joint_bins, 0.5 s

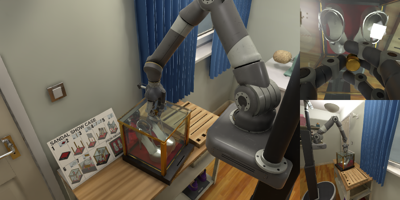R joints 26 38 29 117 -44 37 102, 543 -15 1048, 3 -1 -100, 9 -100 1, 19, tips 0 -18 175, 30 -2 173, 0 25 179, -30 -3 173. Torso joints 963. Base. Camera -90 733 1814, 54 -61 -57, -77 -64 -4

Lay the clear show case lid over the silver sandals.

119 135 120 124 122 127 134 7 128 128 129 128 127 128 128 126 127 128 128 128 128 128 128 128
